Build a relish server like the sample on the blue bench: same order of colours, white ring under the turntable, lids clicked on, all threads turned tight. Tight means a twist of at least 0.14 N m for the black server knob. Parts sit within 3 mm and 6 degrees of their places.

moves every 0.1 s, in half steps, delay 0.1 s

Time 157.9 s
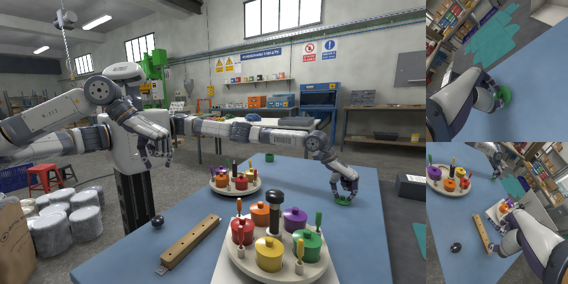C513 R460545383501600500600499505021t515521624i515573626m507543574r490540566l479539560e362528363 L613598422499600500415499553009t515471624i516436625m506457574r490460566l479461560e529547487

Lt500497500i500504500
Lt499496500i500504500
Li500504500
Lt500499500i500502500
L499498501t501495498i501506498m500500498r500500499l500499499
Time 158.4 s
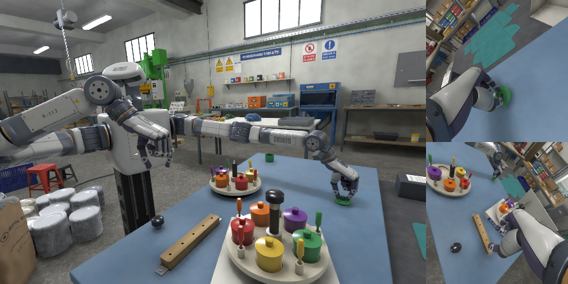C513 R460545383501600500600499505021t515521624i515573626m507543574r490540566l479539560e362528363 L613597422499600500415500553004t515467625i515440626m506457574r490460566l479461560e529547487

L500480503500506500500t502490496i502511496m500500497r500500497l501500497
L503460511500512500500t501488496i502512496m500500497
L505448540500520500500t501487496m500500497r500500497l501500497
L507450571501528499500i502511496m500500497r500500497l501500497
L511464598500532500500m500500497
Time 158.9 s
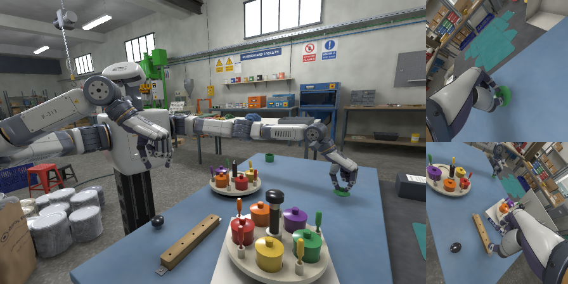C513 R460545383501600500600499505021t515521624i515573626m507543574r490540566l479539560e362528363 L614589427500600500421500562003t515467624i516441625m507457571r490460562l479461556e532546493

L510480610500536500500m500500497r500500497l500500498
L505490615499538501500m500500497r500500497l500500498e517508604
L498492613499538501500e510502599
L494494614500538500500m500500497r499499498l500499498
L491494614500538500500
